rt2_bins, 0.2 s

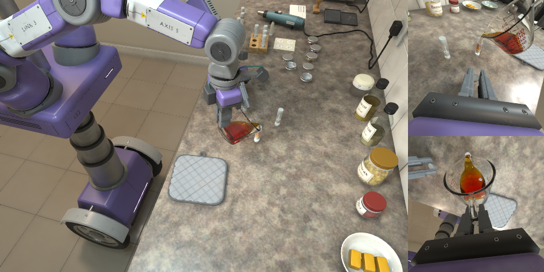R 605 -97 137, 0 -1 -100, 57 -82 1, 16. L 637 56 45, 49 -69 -53, -82 -57 0, 16. Camera 702 -574 664, -19 60 -77, 96 27 -3

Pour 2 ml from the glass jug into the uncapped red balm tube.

0 128 128 128 128 128 128 255 128 128 128 128 128 128 228
